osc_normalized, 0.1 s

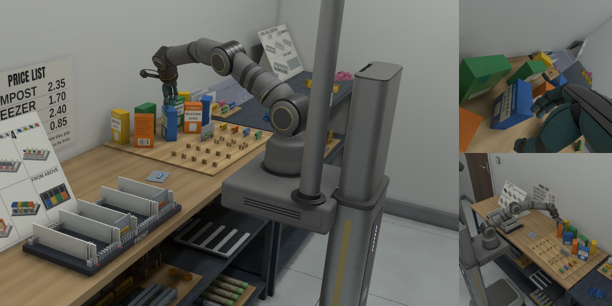R 616 -256 168, 0 0 -100, 23 -97 0, 43, tips 12 11 104, 17 68 105, 3 67 105. Base. Camera -421 1424 757, 39 -84 -36, -89 -44 6

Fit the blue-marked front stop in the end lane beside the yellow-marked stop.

[0.002, -0.006, -0.003, 0.005, -0.001, -0.002, -0.08, 0.000, 0.000, 0.000, 0.000, 0.000, 0.000, 0.000, 0.000, 0.000, -0.008, 0.020, 0.000]
